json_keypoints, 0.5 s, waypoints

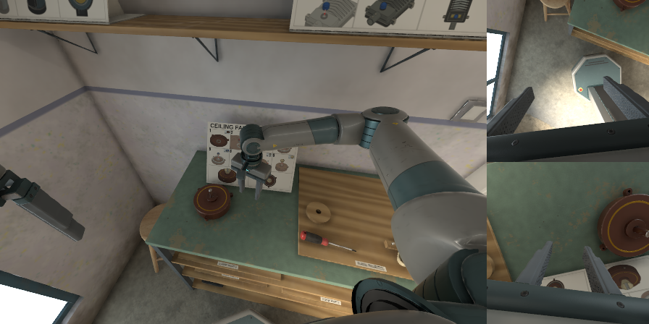R 531 -172 1007, 1 0 -100, 74 67 1, 56. L 357 284 1277, 0 0 -100, 0 -100 0, 128. Base. Camera 134 -23 1592, 68 -21 -70, -29 -96 0
{"right": {"points": [529.9, -171.4, 1126.5, 503.1, -197.3, 1006.2, 559.5, -145.8, 1006.8]}, "left": {"points": [356.8, 283.9, 1397.0, 356.6, 209.8, 1277.0, 356.6, 357.8, 1276.9]}, "base": [0.0, 0.0, 0.000]}

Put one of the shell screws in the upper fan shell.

{"right": {"points": [416.2, -354.5, 1102.6, 389.0, -381.4, 982.6, 444.0, -328.3, 982.6]}, "left": {"points": [356.4, 282.7, 1397.2, 356.4, 208.9, 1277.1, 356.4, 356.9, 1277.3]}, "base": [0.1, 0.0, 0.000]}
